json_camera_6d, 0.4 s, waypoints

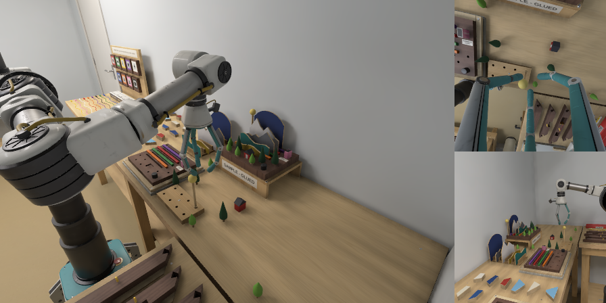R -80 51 704, 1 87 49, 38 45 -81, 38, tips 0 -25 199, 22 12 199, -22 13 199. Base. Camera 554, -2 -88 -48
{"arm": {"position": [-0.080, 0.051, 0.704], "rotation": [0.926, -0.195, 0.323, 0.377, 0.448, -0.811], "gripper": 0.038, "thumb": [0.000, -0.025, 0.199], "index": [0.022, 0.012, 0.199], "middle": [-0.022, 0.013, 0.199]}, "base": [0.000, 0.000, 0.000]}

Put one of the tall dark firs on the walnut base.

{"arm": {"position": [-0.014, 0.139, 0.697], "rotation": [0.926, -0.200, 0.321, 0.377, 0.438, -0.816], "gripper": 0.037, "thumb": [0.000, -0.025, 0.199], "index": [0.022, 0.012, 0.199], "middle": [-0.022, 0.013, 0.199]}, "base": [0.000, 0.000, 0.000]}
